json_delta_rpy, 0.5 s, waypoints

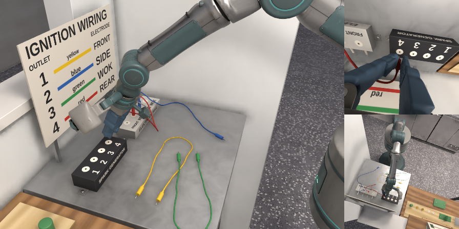R 752 280 954, 41 7 -91, -7 100 5, 10. Camera 221 803 1499, 42 -72 -55, -86 -52 1

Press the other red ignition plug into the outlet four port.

{"arm": {"position": {"x": -1.5, "y": -1.0, "z": -16.9}, "rotation": {"roll": -1.2, "pitch": -1.0, "yaw": 3.3}, "grip": 0.00}}
